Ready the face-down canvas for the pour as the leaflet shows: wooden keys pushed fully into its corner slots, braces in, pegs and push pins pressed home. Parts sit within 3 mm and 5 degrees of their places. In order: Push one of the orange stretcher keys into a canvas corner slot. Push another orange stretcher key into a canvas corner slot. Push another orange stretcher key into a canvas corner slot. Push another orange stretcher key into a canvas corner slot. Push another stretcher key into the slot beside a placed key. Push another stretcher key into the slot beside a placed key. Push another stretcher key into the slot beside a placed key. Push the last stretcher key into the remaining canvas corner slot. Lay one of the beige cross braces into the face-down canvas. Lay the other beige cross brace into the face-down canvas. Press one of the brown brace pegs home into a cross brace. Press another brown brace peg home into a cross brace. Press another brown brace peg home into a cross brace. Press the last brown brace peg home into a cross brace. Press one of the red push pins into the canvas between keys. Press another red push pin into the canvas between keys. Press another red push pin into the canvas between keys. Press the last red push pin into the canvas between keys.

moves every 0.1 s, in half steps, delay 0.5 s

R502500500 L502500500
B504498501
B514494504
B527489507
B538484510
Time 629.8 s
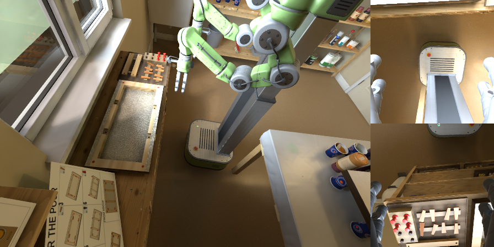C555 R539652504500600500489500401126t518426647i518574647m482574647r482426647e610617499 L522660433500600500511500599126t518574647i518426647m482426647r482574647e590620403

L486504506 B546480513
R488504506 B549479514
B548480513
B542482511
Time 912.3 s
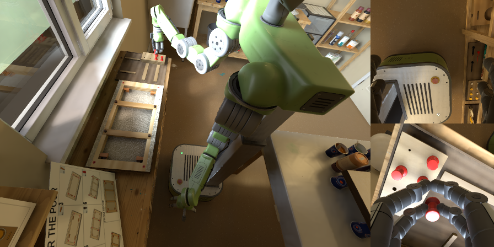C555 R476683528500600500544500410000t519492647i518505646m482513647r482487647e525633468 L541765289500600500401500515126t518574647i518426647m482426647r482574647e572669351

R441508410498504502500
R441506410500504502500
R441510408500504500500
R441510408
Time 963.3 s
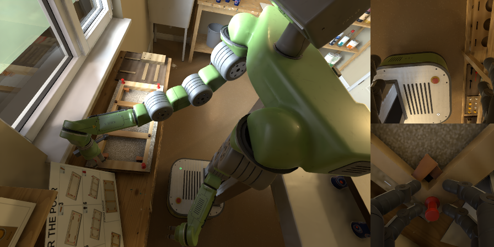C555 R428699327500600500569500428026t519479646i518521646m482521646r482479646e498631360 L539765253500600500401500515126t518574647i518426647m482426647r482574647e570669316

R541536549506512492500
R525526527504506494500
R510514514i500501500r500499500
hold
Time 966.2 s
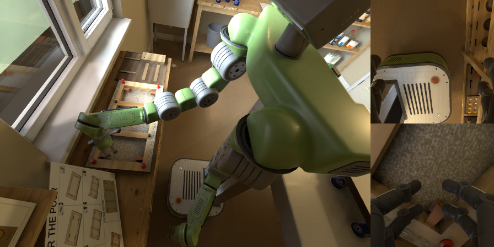C555 R441697343507600505559500420035t519474647i518525647m482525646r482475647e508638368 L539765253500600500401500515126t518574647i518426647m482426647r482574647e570669316

R543444547i500502500e539454523 Le498500500
R531462533
R519480519
R508492510
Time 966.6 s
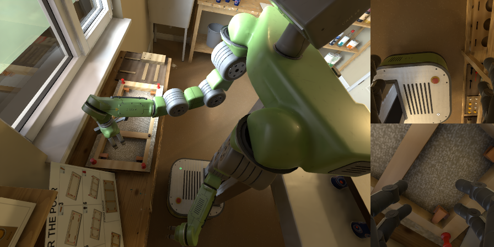C555 R451682354506600504559500419068t519458647i518542647m482542646r482458647e518637374 L539765253500600500401500515126t518574647i518426647m482426647r482574647e570669316

hold
R500498500
R502498500
hold
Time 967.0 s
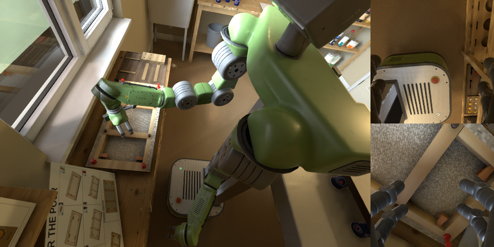C555 R456676360506600504559500420070t519457647i518543647m482543646r482457647e524630378 L539765253500600500401500515126t518574647i518426647m482426647r482574647e570669316

hold
hold
R504500500
hold
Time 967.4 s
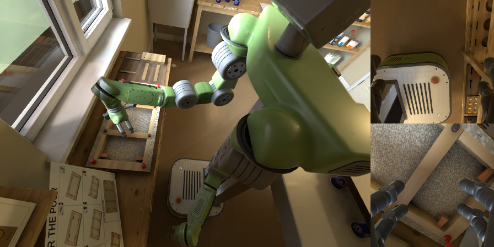C555 R456675360507600505559500419070t519457647i518543647m482543646r482457647e524630378 L539765253500600500401500515126t518574647i518426647m482426647r482574647e570669316

R502498500
hold
hold
hold
hold
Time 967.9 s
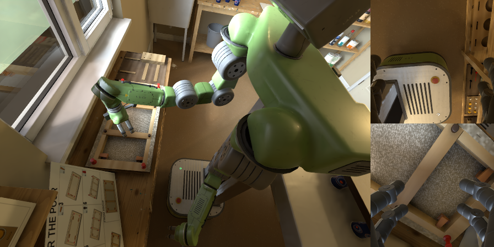C555 R457675360507600505559500419070t519457647i518543647m482543646r482457647e525630378 L539765253500600500401500515126t518574647i518426647m482426647r482574647e570669316

hold
hold
hold
hold
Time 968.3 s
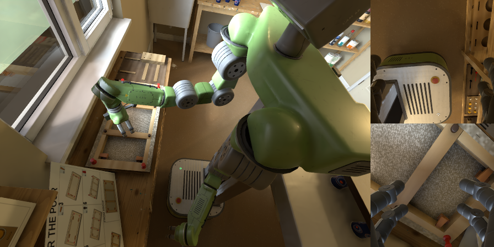C555 R457675360507600505559500419070t519457647i518543647m482543646r482457647e524630378 L539765253500600500401500515126t518574647i518426647m482426647r482574647e570669316

hold
hold
hold
hold
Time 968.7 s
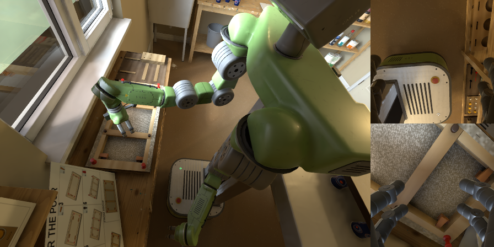C555 R457675360507600505559500419070t519457647i518543647m482543646r482457647e524630378 L539765253500600500401500515126t518574647i518426647m482426647r482574647e570669316

done
